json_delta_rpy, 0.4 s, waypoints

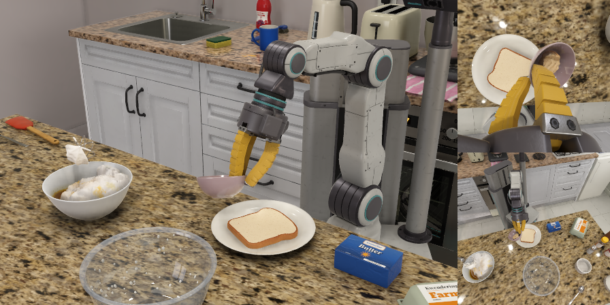R 339 -245 99, 35 -30 -89, -24 -94 23, 10. Camera 1307 -122 601, -90 -14 -41, -14 99 -2

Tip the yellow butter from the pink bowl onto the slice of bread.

{"arm": {"position": {"x": 20.0, "y": 11.3, "z": 9.5}, "rotation": {"roll": 12.4, "pitch": -10.4, "yaw": -26.1}, "grip": 0.03}}
